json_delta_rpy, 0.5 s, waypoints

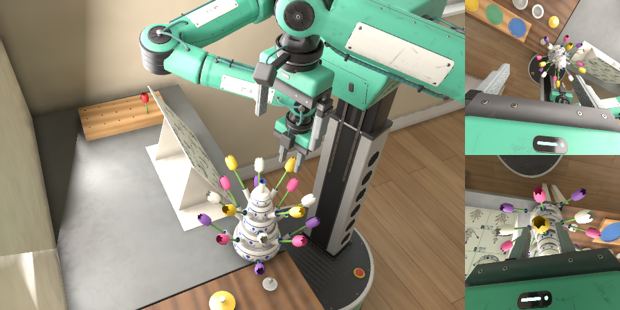R 307 37 1070, 6 0 -100, -1 100 0, 42. L 541 181 1419, 1 -1 -100, 0 -100 1, 110. Base. Camera 988 508 1862, -51 -52 -69, -73 69 2

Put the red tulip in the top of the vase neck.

{"right": {"position": {"x": 46.4, "y": -46.6, "z": 46.8}, "rotation": {"roll": 0.4, "pitch": 2.8, "yaw": -1.8}}, "left": {"position": {"x": 0.1, "y": -0.1, "z": -0.1}}, "base": {"forward": -0.1, "left": 0.0, "turn_left": 0.0}}
